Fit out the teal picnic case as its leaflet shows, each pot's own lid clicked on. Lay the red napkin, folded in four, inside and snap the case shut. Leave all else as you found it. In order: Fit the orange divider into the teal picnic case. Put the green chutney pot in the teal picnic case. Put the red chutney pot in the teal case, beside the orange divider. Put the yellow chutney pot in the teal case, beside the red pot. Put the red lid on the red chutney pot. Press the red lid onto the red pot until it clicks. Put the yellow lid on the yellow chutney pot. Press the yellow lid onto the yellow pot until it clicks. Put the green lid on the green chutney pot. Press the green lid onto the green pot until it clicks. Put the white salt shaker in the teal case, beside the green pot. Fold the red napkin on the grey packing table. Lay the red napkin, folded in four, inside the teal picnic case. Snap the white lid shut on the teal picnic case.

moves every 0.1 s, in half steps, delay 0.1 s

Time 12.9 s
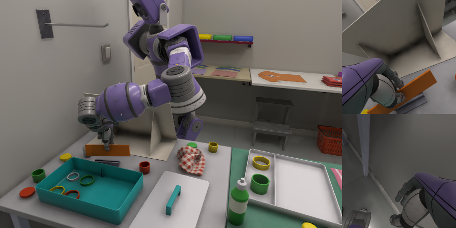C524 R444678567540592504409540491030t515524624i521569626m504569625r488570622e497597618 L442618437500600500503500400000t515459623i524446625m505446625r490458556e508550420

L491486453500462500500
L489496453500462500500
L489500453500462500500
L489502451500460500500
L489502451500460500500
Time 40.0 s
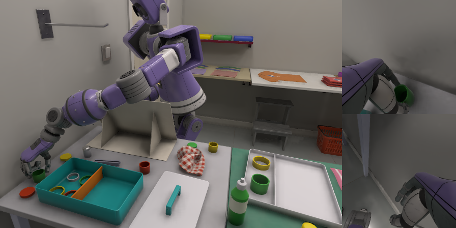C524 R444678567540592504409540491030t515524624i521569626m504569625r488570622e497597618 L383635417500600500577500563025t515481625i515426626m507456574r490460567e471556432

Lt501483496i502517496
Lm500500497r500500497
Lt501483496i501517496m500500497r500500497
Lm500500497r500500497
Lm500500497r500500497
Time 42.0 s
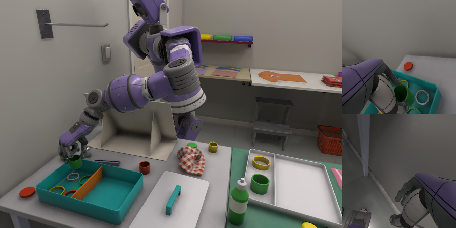C524 R444678567540592504409540491030t515524624i521569626m504569625r488570622e497597618 L422617414499600500579501561022t515478624i515428625m507455563r490458556e512544419

L523502498
hold
L500500500
hold
L500502500
L500518500
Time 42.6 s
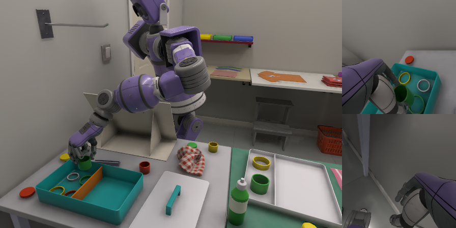C524 R444678567540592504409540491030t515524624i521569626m504569625r488570622e497597618 L428617414500600500579500561022t515478624i515428625m507455563r490458556e518543420

L500538500e486506499
L500552500
L498556502
L500550502
L500538500
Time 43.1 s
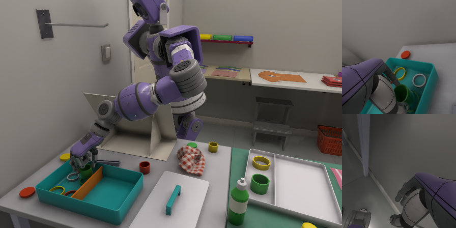C524 R444678567540592504409540492030t515524624i521569626m504569625r488570622e497597618 L428628414500600500579500561022t515478624i515428625m507455563r490458556e515546420

L500526500
L502522500
L500514500
hold
hold
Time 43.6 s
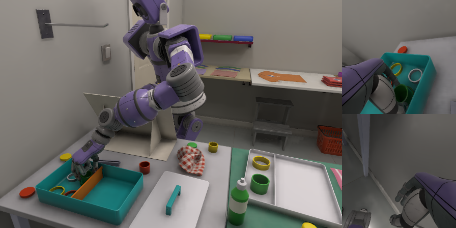C524 R444678567540592504409540491030t515524624i521569626m504569625r488570622e497597618 L428634414500600500579500561023t515479624i515427625m507455563r490458556e513549420

hold
Lt501492499i501509499
L500500500t501500500i500501500
Lt500501500i500499500
Lt500501500i500499500
Lt500502500i500498500
Lt500502500i500498500
Lt500503500i500497500
Lm500501504r500501503
Lt500502500m500500506r500501505
Lm500500506r500500507
Lm500500506r500501506
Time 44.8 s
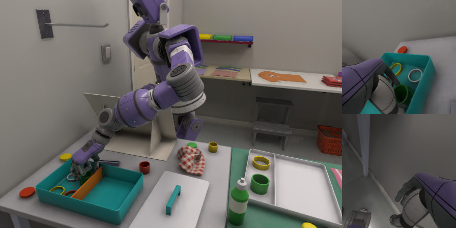C524 R444678567540592504409540491030t515524624i521569626m504569625r488570622e497597618 L428634414500600500579500561029t515484624i515423625m507456567r490459558e513549420

Lm500501505r500501505
hold
hold
L500478500m499500501r500500501
L502452500t500503500i499497500
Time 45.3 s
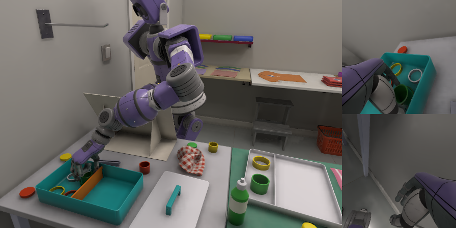C524 R444678567540592504409540491030t515524624i521569626m504569625r488570622e497597618 L428634414500600500579500561030t515484624i515423625m507456573r490460565e513549420

L508428501500504500500t500505500i499495500m500500501
L519422506500512500500i500496500
L538440513500522500500
L557468521502532500500
L567490525502538500500
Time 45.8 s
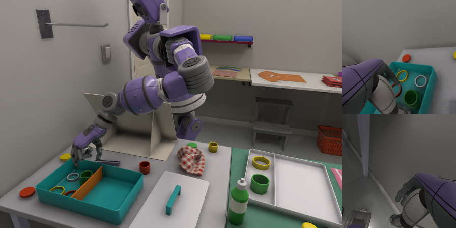C524 R444678567540592504409540491030t515524624i521569626m504569625r488570622e497597618 L434618416500600499586501551036t515489624i515418625m506457574r490460566e527542421

L567498525500538500500
L567504525500538500500
L569504525500540498500
L567504523500540498500
L567502523500540500500
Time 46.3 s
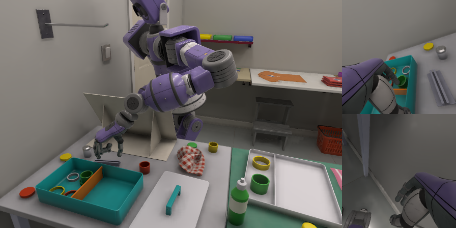C524 R444678567540592504409540491030t515524624i521569626m504569625r488570622e497597618 L451618423500600500598500519037t515489624i515418625m506457574r490460566e544538427

L567502523500538500500e556492529
L567502525500538498500
L567502525502540498500
L567504525500540498500
L563512524500538500500
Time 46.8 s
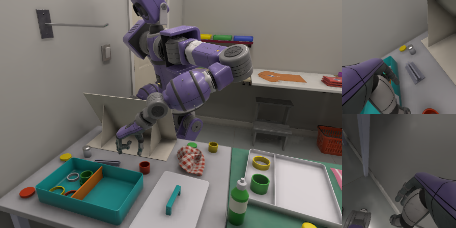C524 R444678567540592504409540491030t515524624i521569626m504569625r488570622e497597618 L467618428500600500599500488037t515489624i515418625m506457574r490460566e555535434

L555522523500532500500
L536532513500522500500
L517536505500512500500
L504526501
hold
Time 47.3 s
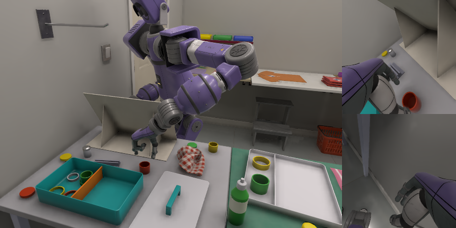C524 R444678567540592504409540492030t515524624i521569626m504569625r488570622e497597618 L478625433500600500594500465037t515489624i515418625m506457574r490460566e559535437

hold
hold
L500514500
L500528498t500497500i500503500
L500536498500500498500t500494500i500504500m500500499
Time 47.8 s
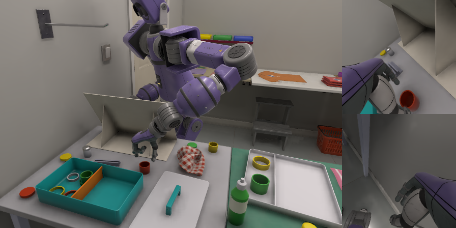C524 R444678567540592504409540491030t515524624i521569626m504569625r488570622e497597618 L478627433500600500594500465037t515489624i515418625m506457574r490460566e558535436

L500534500t500498500i500502500m499500500
L500532500
L500526500
Lm501500500
L502504500m501500500
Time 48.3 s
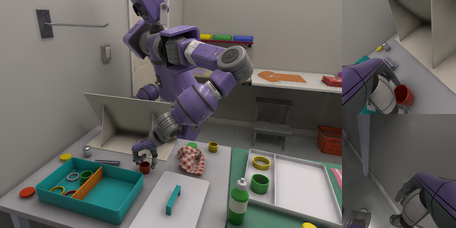C524 R444678567540592504409540492030t515524624i521569626m504569625r488570622e497597618 L478635432501600500594500465033t515486624i515421625m506457574r490460566e553537432

hold
L500500500t501495500i500505500
hold
Lt500495500i500505500
Lt500496500i500505500
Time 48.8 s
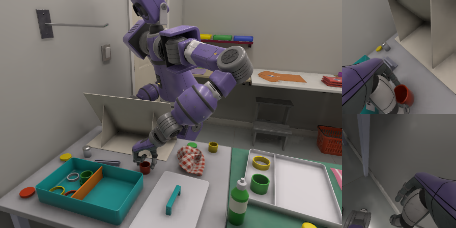C524 R444678567540592504409540491030t515524624i521569626m504569625r488570622e497597618 L478635432500600500594500465027t515482624i515425626m506457574r490460566e553537432

Li500505500
Lt500498500i500503500
Lt501491499i501509498m500500498r500500498
Lt501485497i502515496m500500497r500500497
Lt501483497i502516496m500500497
Lt501481496i502517496m500500497r500500497
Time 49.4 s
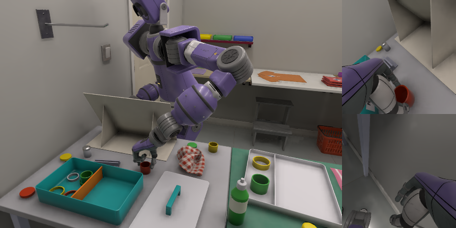C524 R444678567540592504409540491030t515524624i521569626m504569625r488570622e497597618 L478635432500600500594500465023t515480624i515429625m507456572r490460564e553537432

Lt501482496m500500497r500500497
Lm500500497
Lm500500497r500500497
L500488500
L500466502m500500497r500499497
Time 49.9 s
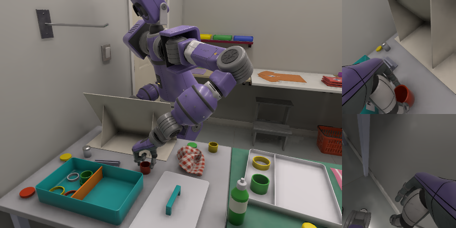C524 R444678567540592504409540492030t515524624i521569626m504569625r488570622e497597618 L478634432500600500594500465022t515480624i515428625m507456567r490460559e554537433

L498442500e534492525
L494422497500498500500m500500497r500499498
L478424486502488500500
L455442469502476500500
L433468455500466500500m500499499r500499499
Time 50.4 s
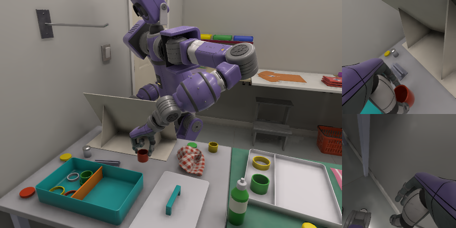C524 R444678567540592504409540491030t515524624i521569626m504569625r488570622e497597618 L476619431500600500595500470022t515480624i515428625m507456564r490458557e560535438

L424488449500462500500
L424498449500462500500
L424502449500460500500
L424502449500460500500
L424502449498460500500
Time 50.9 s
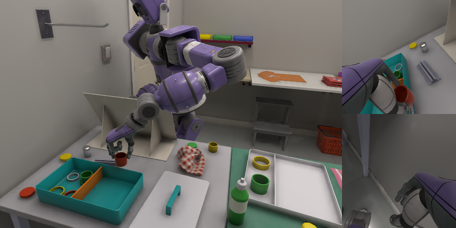C524 R444678567540592504409540491030t515524624i521569626m504569625r488570622e497597618 L456616418501600501600499503023t515480624i515428625m507455563r490457556e548536429

L424502449498462500500
L424502449498460502500
L425502447500460502500
L425502447500460500500e423510479
L426502449498462500500
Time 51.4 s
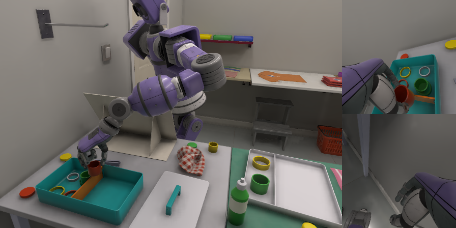C524 R444678567540592504409540491030t515524624i521569626m504569625r488570622e497597618 L437617404500600501593499537023t515480624i515428625m507455563r490457556e531541422

L432500452498464500500
L446504461498470500500
L459502470498478500500
L475502483498486500500
L489500494
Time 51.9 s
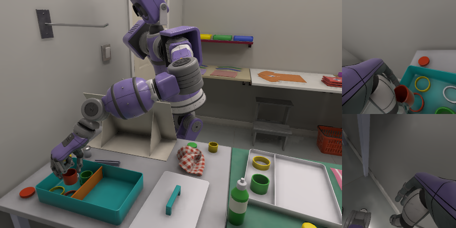C524 R444678567540592504409540492030t515524624i521569626m504569625r488570622e497597618 L422617394501600501580499560023t515480624i515428625m507455563r490457556e513543419

hold
hold
hold
L500520500
L500540500
L498554500
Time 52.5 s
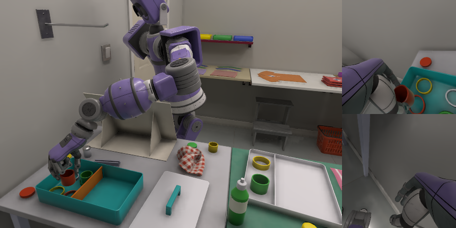C524 R444678567540592504409540491030t515524624i521569626m504569625r488570622e497597618 L422618394500600500579500561023t515480624i515428625m507455563r490457556e511544419

L500554500
L500548502
L500538500e487510502
L500528500e487506502
L500522500
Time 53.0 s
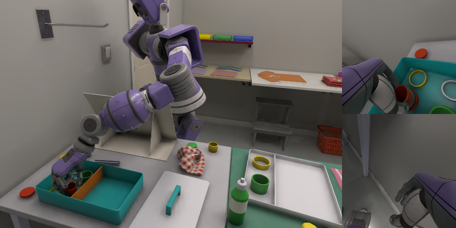C524 R444678567540592504409540491030t515524624i521569626m504569625r488570622e497597618 L422631394501600500579499561023t515480624i515428625m507455563r490457556e507549420

L500514500
L500506500
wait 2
Lt500491499i501509499
Lt500501500i500501500
Li500499500
Lt500501500i500499500
Lt500502500i500498500
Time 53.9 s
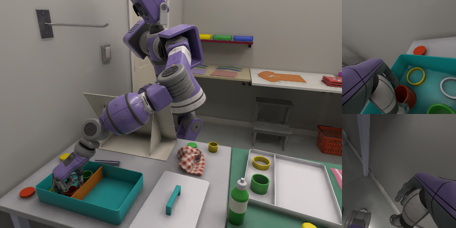C524 R444678567540592504409540492030t515524624i521569626m504569625r488570622e497597618 L421634394501600500579500561026t515481624i515427625m507455563r490457556e506550420

Lt500503500i500498500
Lt500503500i500497500
Li500497500m500501503r500501503
Lm500501507r500501505
Lm500502507r500501505
Lm500500506r500501506
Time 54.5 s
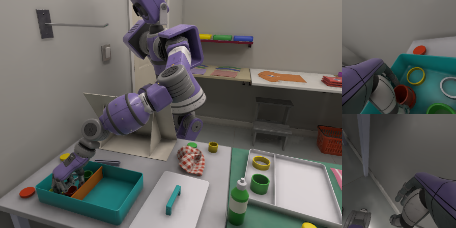C524 R444678567540592504409540491030t515524624i521569626m504569625r488570622e497597618 L421634394501600500579500561030t515485624i515423626m507456566r490458558e506550420

Lm500500505r500501505
Lr500501504
hold
hold
L500476500
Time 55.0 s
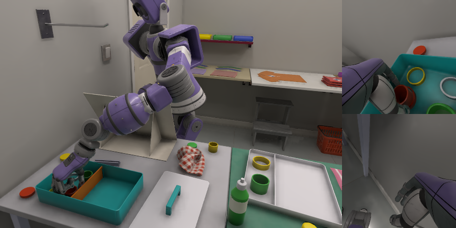C524 R444678567540592504409540491030t515524624i521569626m504569625r488570622e497597618 L421634394501600500579500561030t515485624i515422626m507457574r490460566e506550420

L502452500t500502500i500497500
L508428501t500504500i500495500
L523424506i500496500
L554440514500504500500
L585468524502508500500
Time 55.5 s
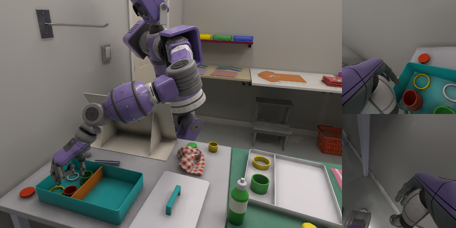C524 R444678567540592504409540491030t515524624i521569626m504569625r488570622e497597618 L425620395500600500579500561036t515488624i515418626m507457574r490460566e512545419

L602490530502508500500
L610498533500508500500
L608504533500508500500
L608504533502508498500
L608504531502508498500e593474544
